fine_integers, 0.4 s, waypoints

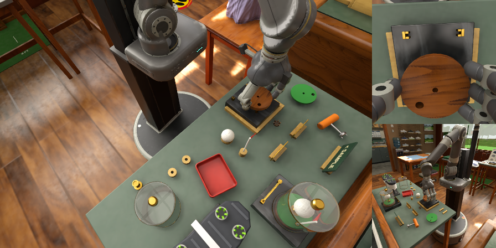R 460 40 944, 0 2 -100, 19 98 2, 84, tips 0 -53 176, 30 46 178, 0 54 178, -30 45 178. Base. Camera 582 -382 1501, -37 31 -88, 74 66 -8
45966,4011,94393,3052,31247,388,8386,0,-5281,17572,3034,4560,17788,0,5435,17814,-3034,4505,17784,0,0,0

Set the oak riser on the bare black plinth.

45834,4160,93611,3071,31244,387,6902,0,-2162,16983,3034,3006,17578,0,2734,17507,-3034,3068,17591,1,0,0
